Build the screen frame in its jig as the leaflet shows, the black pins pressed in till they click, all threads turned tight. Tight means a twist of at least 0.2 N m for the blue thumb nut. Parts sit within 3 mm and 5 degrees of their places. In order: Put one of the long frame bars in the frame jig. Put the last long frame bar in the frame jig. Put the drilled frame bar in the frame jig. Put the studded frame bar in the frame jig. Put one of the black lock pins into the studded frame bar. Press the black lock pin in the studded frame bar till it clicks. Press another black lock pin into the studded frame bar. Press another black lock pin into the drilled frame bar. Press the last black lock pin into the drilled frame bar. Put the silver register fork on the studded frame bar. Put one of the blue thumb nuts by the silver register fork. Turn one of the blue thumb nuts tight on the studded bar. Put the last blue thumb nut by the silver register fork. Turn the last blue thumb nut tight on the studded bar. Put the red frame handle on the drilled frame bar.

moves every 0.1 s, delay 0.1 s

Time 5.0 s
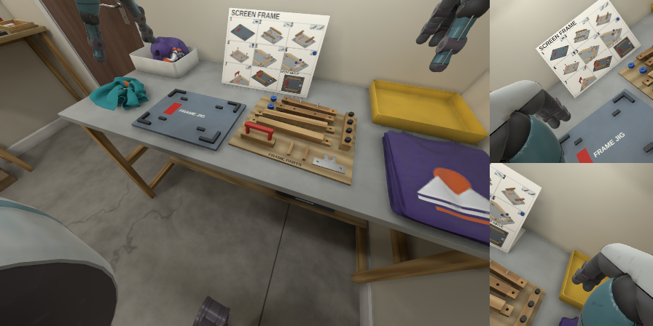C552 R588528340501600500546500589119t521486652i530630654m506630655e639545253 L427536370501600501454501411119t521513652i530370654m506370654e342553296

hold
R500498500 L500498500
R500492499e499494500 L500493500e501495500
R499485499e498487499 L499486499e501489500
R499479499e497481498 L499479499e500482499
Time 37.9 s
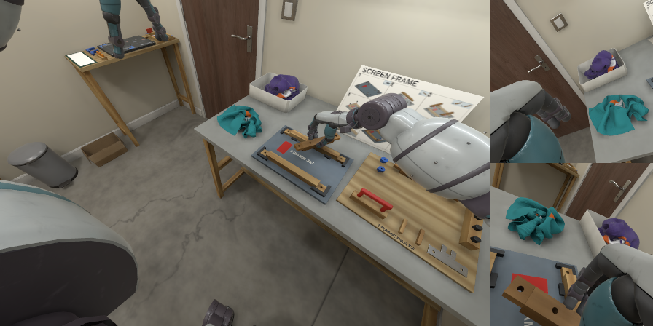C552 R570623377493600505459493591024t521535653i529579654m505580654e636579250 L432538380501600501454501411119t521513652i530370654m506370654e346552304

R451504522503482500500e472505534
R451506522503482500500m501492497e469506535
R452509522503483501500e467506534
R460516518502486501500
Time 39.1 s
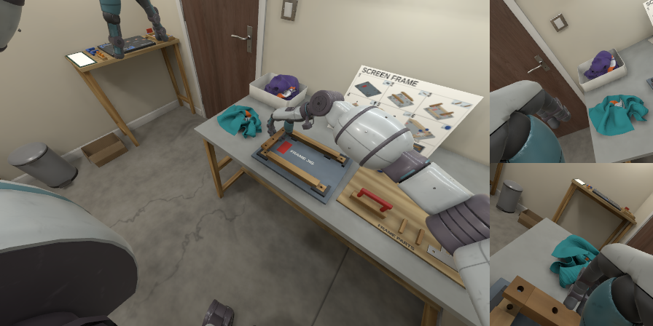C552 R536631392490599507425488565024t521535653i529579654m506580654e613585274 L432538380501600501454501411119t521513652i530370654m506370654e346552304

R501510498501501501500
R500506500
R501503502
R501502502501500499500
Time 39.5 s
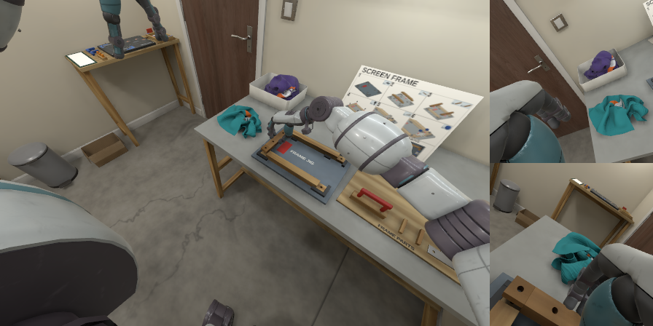C552 R536635392489599509426486566024t521535653i529579654m506580654e613587272 L432538380501600501454501411119t521513652i530370654m506370654e345552304

R500502500502500498500
R500502499502500497500
R501502498501500497500
R502501498499500498500
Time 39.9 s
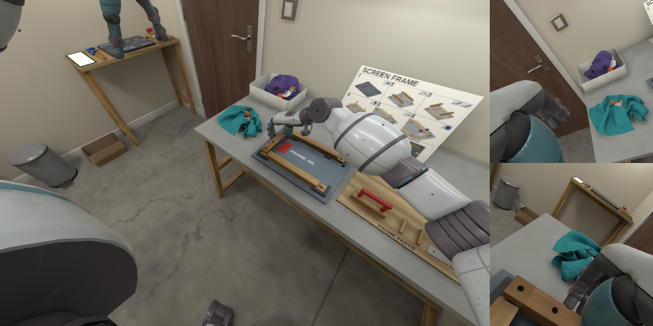C552 R537636392491599510426487565024t522535653i529579654m506579654e614587272 L432538380501600501454501411119t521513652i530370654m506370654e346552304

R501501499497500497500
R499502500496500495500
R499503500496500495500
R499505500497500496500
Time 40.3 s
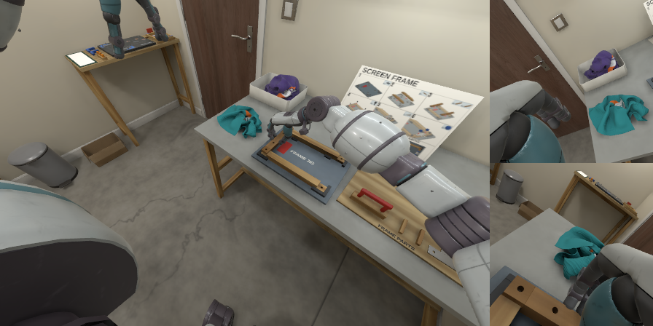C552 R537637392496600507425492566024t521535653i529579654m506580654e613585274 L432538380501600501454501411119t521513652i530370654m506370654e346552304

R499506501497500497500
R499506501
hold
Ri500486496m500491496
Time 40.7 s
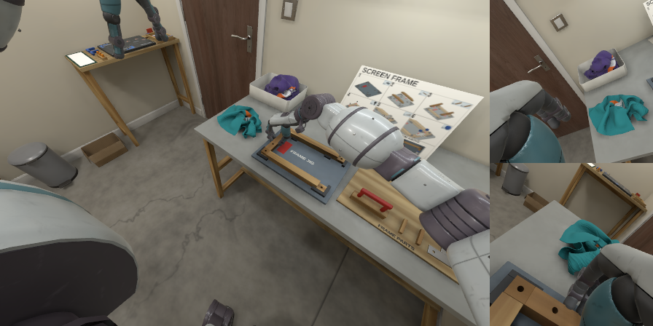C552 R537639392500600503425498566024t521535653i529579654m506580654e611584277 L432538380501600501454501411119t521513652i530370654m506370654e346552304

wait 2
Rt501511497i500493498m501496498
R500500500t500501500i499500500m501500500
Rt500499500i500501500m500501500
hold
R500500500t500499500i500501500m500501500
Rm500501500
Rt500496500i500505500m500505500
R500498500t500495500i500506500m500505500
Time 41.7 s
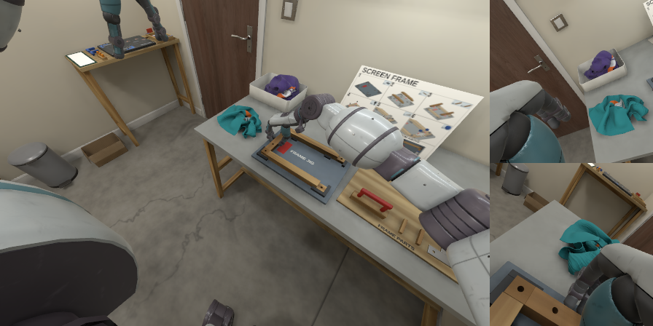C552 R536639392500600503425498566029t521532653i529582655m506582654e611584277 L432538380501600501454501411119t521513652i530370654m506370654e346552304

R500491500t500496500
R502482499500501500500t501500500i501501500m500501500e506489501
R515479495500505500500t500499500i501501500m500502500e516487493
R530480489500510500500
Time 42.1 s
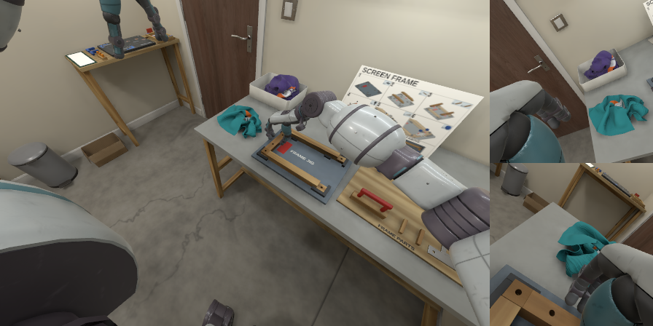C552 R537635392501600504425498566038t521528653i529587655m506587654e612582277 L432538380501600501454501411119t521513652i530370654m506370654e346552304

R543485484499514501500t500499500i500501500
R548487482499516501500
R551492482499517501500e532494467
R550493482500517500500
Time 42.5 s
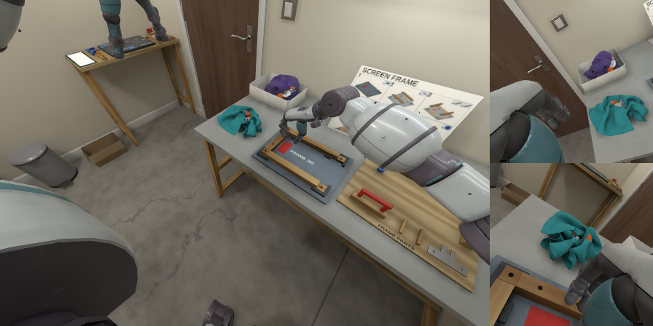C552 R553628386501600503439498579040t521528653i530588655m506588654e624579267 L432538380501600501454501411119t521513652i530370654m506370654e346553304

R551494482499518500500
R551494482499518500500
R551495482499517500500
R550497481500517500500e521494467
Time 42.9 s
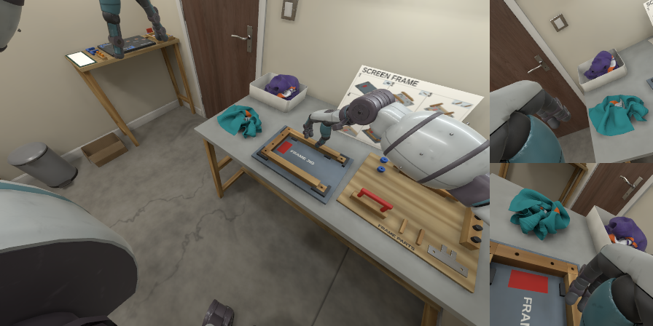C552 R574625378501600502461498592040t521528653i530588655m506588654e636577252 L432538380501600501454501411119t521513652i530370654m506370654e346553304

R551497481500517500500e519493468
R551497482499517500500e517494469
R550498482499517500500e515495471
R551499482499517500500e514494471
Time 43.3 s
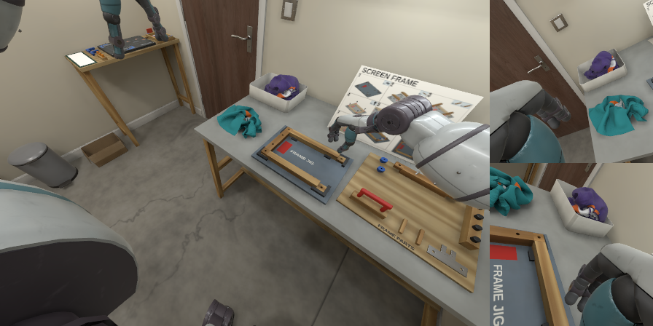C552 R596623370500600502485498599040t521528653i530588655m506588654e644575239 L432538380501600501454501411119t521513652i530370654m506370654e346553304

R551499482499517500500
R551499481500517500500
R551501481500518500500
R551501482499518500500
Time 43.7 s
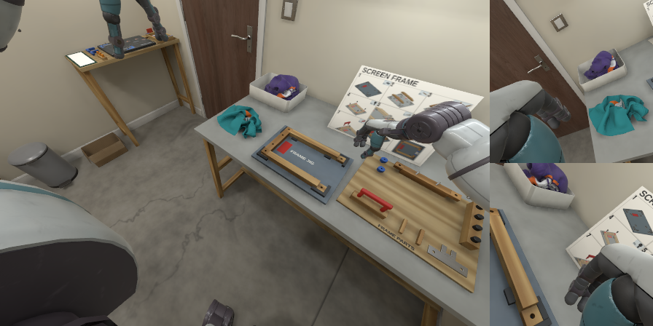C552 R617623362500600501511499599040t521528653i530588655m506588654e649573226 L432538380501600501454501411119t521513652i530370654m506370654e346553304

R551502482499517500500e508492479
R550503482499517499500
R551503481499517499500
R550505481499517500500
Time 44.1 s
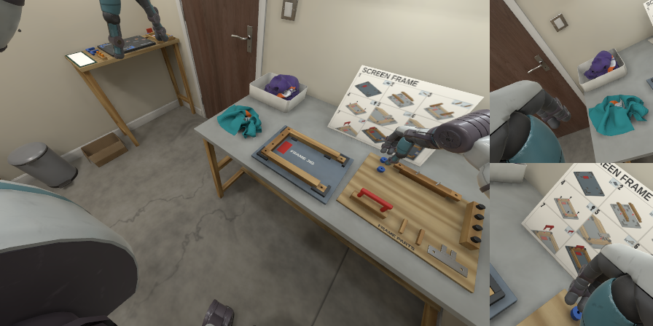C552 R639623354500600500536500593040t521528653i530588655m506588654e652571217 L432538380501600501454501411119t521513652i530370654m506370654e346553304

R551507482500517500500
R551508482500517499500e503497487
R549512482499517499500e502498490
R546515484499516499500e501500493
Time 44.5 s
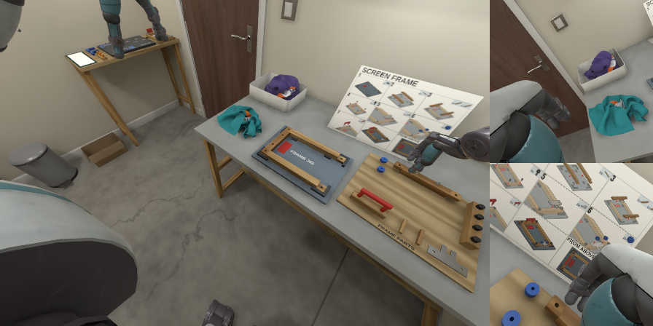C552 R661626346500600500558500581040t521528653i530588655m506588654e654570210 L432538380501600501454501411119t521513652i530370654m506370654e346553304

R536522487500513499500
R524524491500509499500
R511516496
R503506499
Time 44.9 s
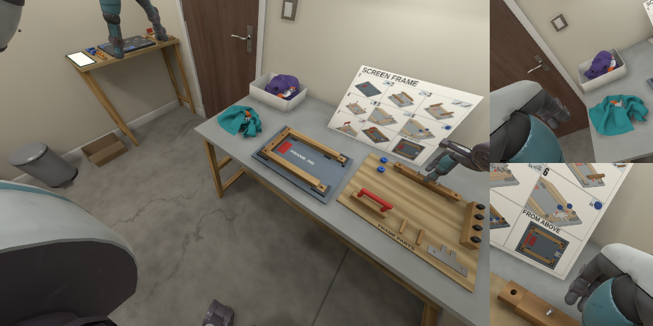C552 R677634341500600499573501569040t521528653i530588655m506588654e654572208 L432538380501600501454501411119t521513652i530370654m506370654e346552304

R500500500
hold
R500501500
R500506500
